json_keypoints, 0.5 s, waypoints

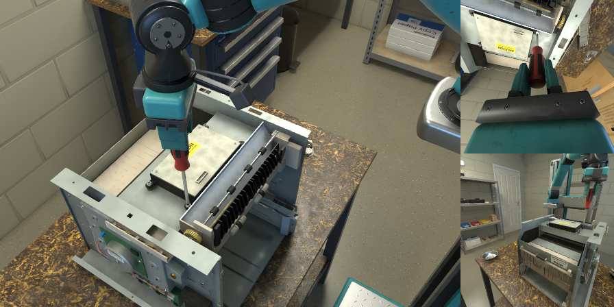R 595 330 494, 0 0 -100, -46 89 0, 27. Camera 278 664 941, 38 -57 -73, -83 -55 0
{"arm": {"points": [594.3, 330.1, 614.3, 605.4, 309.0, 494.4, 583.8, 350.4, 494.2]}}

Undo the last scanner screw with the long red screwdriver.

{"arm": {"points": [593.6, 326.8, 618.9, 589.2, 308.4, 499.0, 598.1, 344.3, 498.9]}}
